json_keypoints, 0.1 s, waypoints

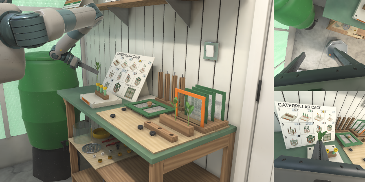R 650 -38 172, 63 -60 -49, -69 -73 0, 2. L 397 420 338, 0 0 -100, 0 -100 0, 128. Base. Camera -484 -1012 456, 83 50 -26, 52 -86 0
{"right": {"points": [574.3, 34.5, 231.7, 657.4, -29.5, 172.4, 642.2, -45.5, 172.5]}, "left": {"points": [397.0, 420.0, 458.3, 396.8, 345.9, 338.4, 396.8, 493.9, 338.3]}, "base": [0.0, 0.0, 0.000]}

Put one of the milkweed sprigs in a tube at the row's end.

{"right": {"points": [574.4, 33.5, 204.8, 656.6, -31.3, 145.2, 642.7, -45.7, 145.2]}, "left": {"points": [396.9, 420.0, 458.3, 396.8, 346.1, 338.3, 396.7, 494.1, 338.3]}, "base": [0.0, -0.2, 0.001]}
